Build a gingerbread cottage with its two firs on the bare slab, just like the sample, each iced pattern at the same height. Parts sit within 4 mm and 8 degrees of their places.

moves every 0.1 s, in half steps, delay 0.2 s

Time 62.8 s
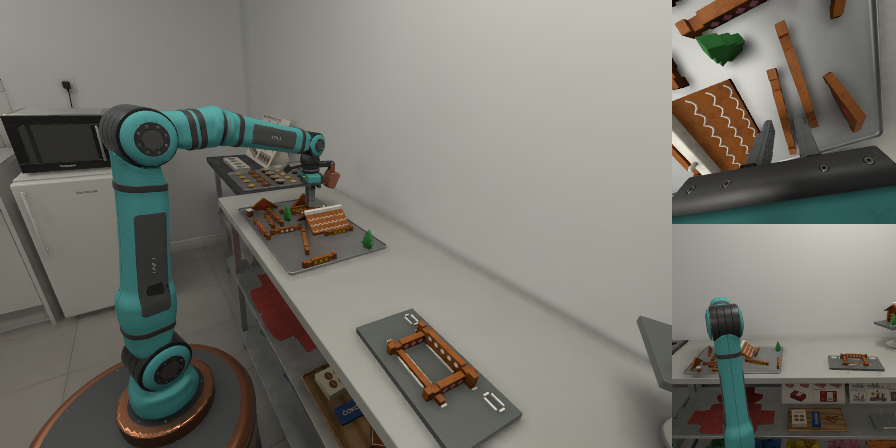C525 R480611523500600500459500591028

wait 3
R501498498
hold
hold
R498512499
R498526499
R498528499
R498522499
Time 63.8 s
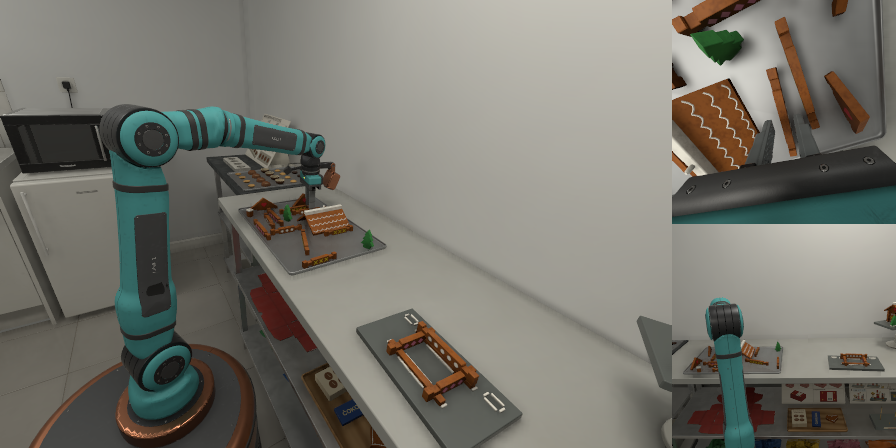C525 R481612523500600500459500591028

hold
hold
hold
R499498497500500500488
hold
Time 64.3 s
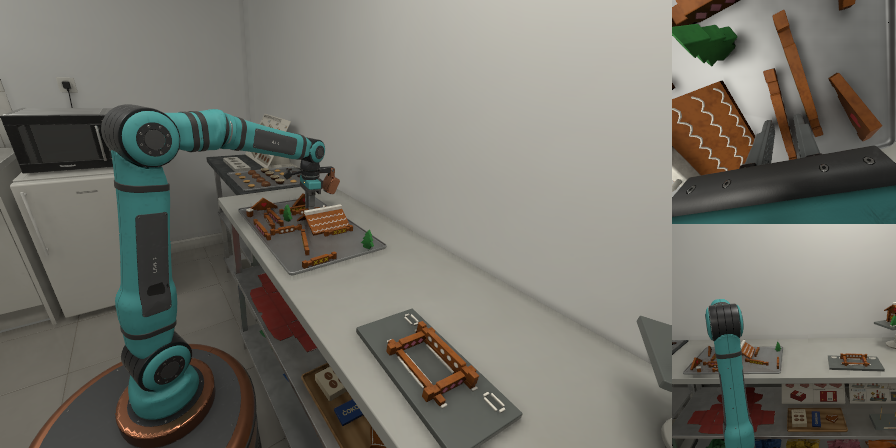C525 R480616523500600500459500591028

hold
hold
R498498499501500498484
hold
hold
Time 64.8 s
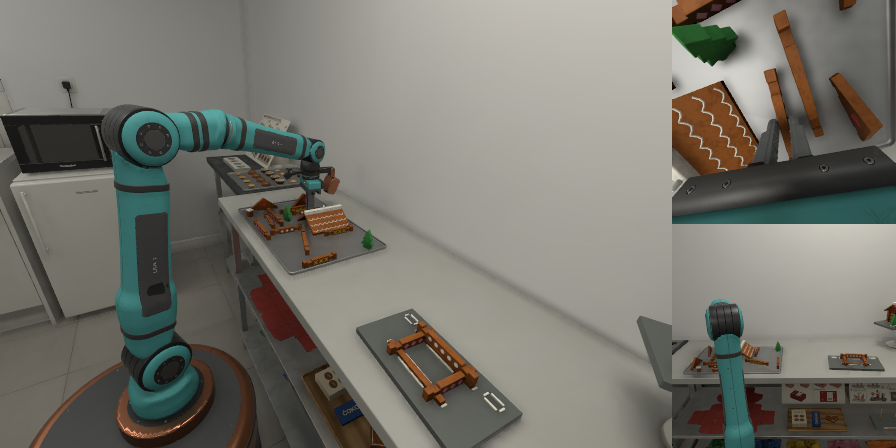C525 R480616523500600500459500591012

R500498500500500500500
R500492500
R501468498
R500436496
R502402486500504500500
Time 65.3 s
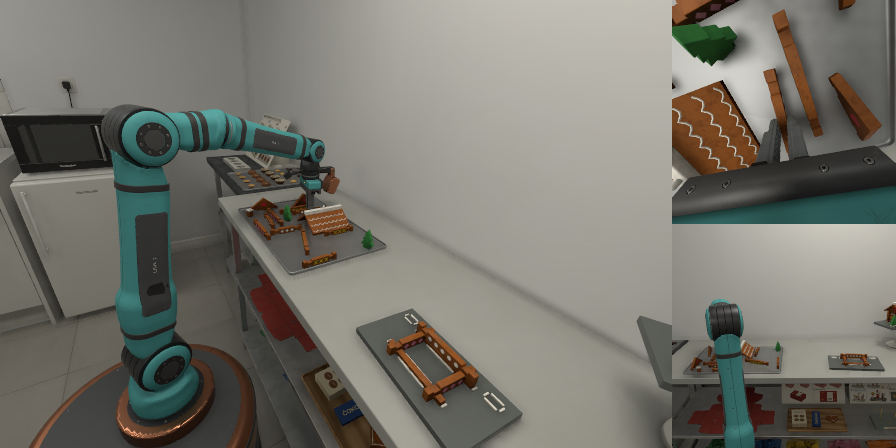C525 R481615523500600500459500591011

R506384472500510500500
R517390442500520500500
R529408410500530500500
R539434384500534500500
R544456371500534500500
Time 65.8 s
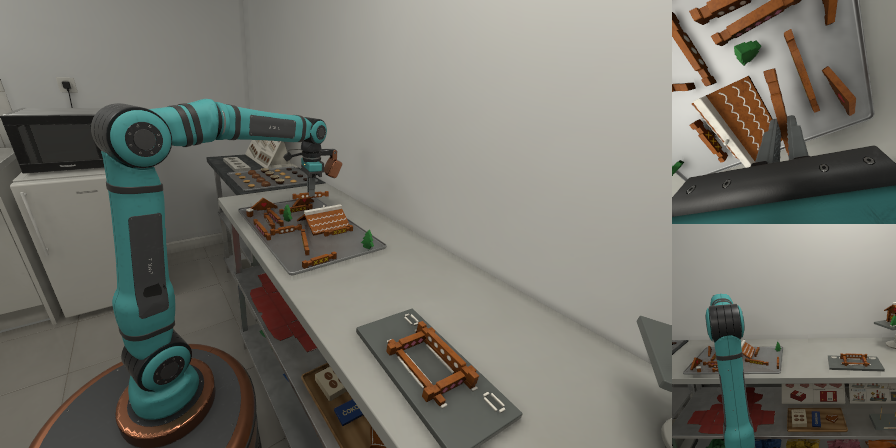C525 R482596517500600500465500594011

R544472365498532499500
R546484363498530500500
R546490362498530500500
R545496361498530500500
R546500360498530500500
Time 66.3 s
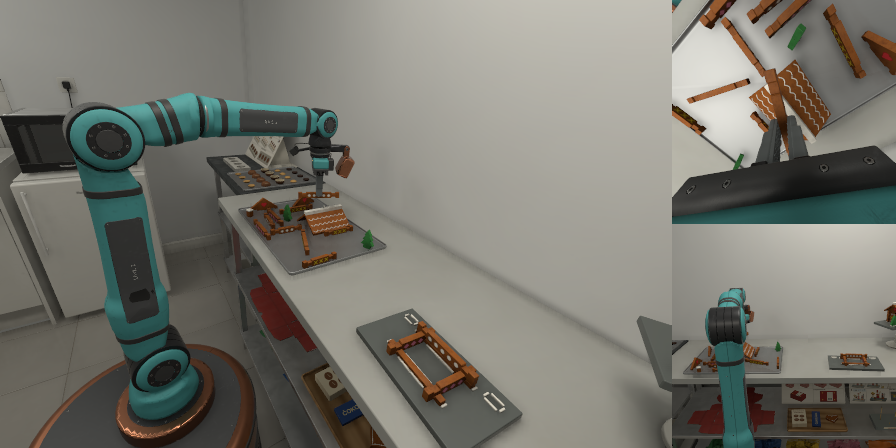C525 R491588491500600501488499599011

R547504360498530498500
R547506360498530498500
R547506360498532498500
R545508362498532500500
R545508361498532500500
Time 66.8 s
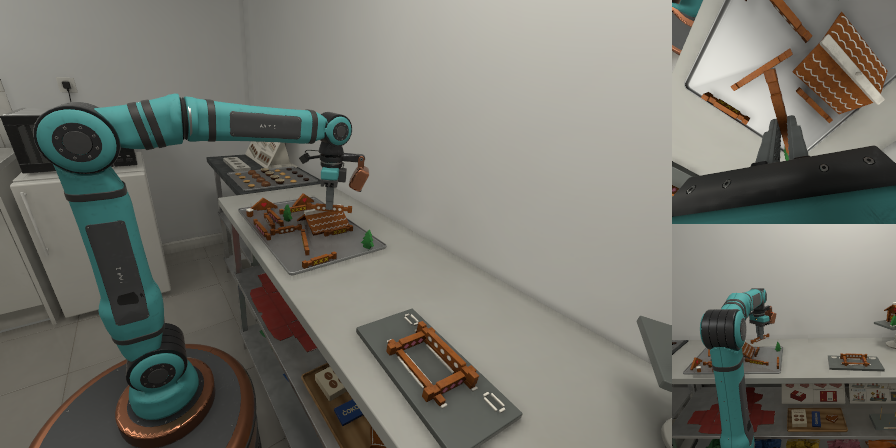C525 R501589463500600501510499599011

R545508362498530498500
R547508361500530498500
R546510361499530498500
R546510360497530499500
R545510360497530499500
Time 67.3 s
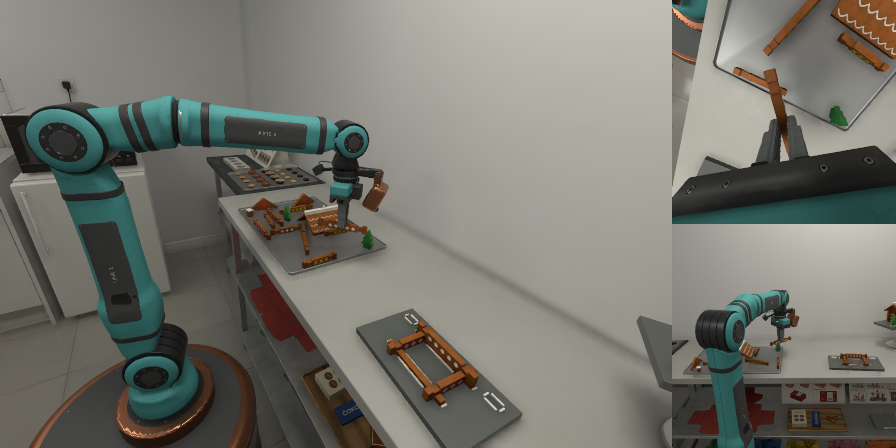C525 R511591435500600501532499595011

R546510360497530499500
R545510360498532501500
R546510362498532501500
R547510360497532499500
R546510361497530499500
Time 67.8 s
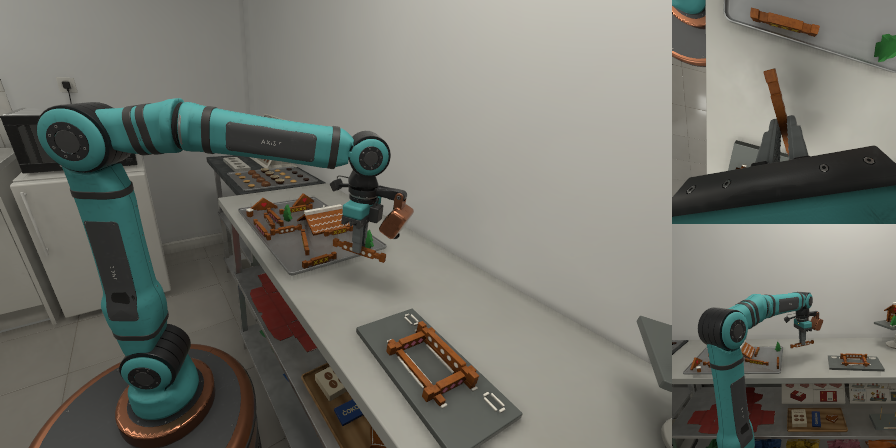C525 R521593407500600501552499585011

R546510360497530500500
R546510360499530498500
R544510360499530498500
R545510360499530499500
R545512361497532500500
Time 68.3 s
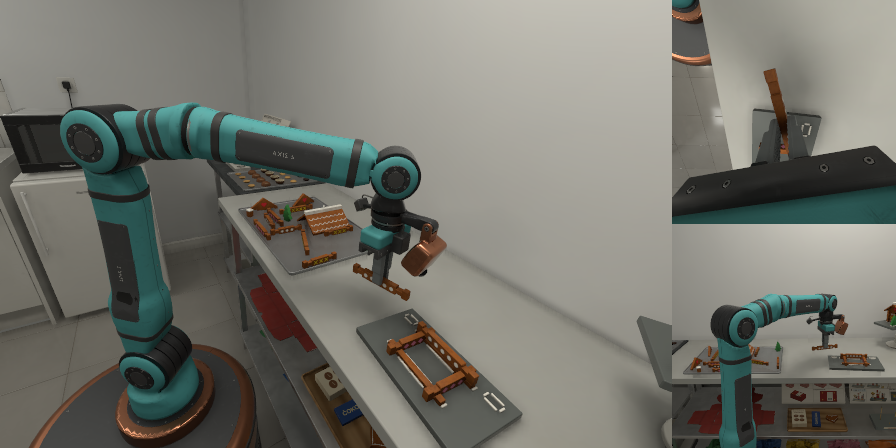C525 R531595379500600501569499572011

R546514363497532500500
R541528373499534502500
R536540389500534500500
R523550424500526500500
R513548456498516499500
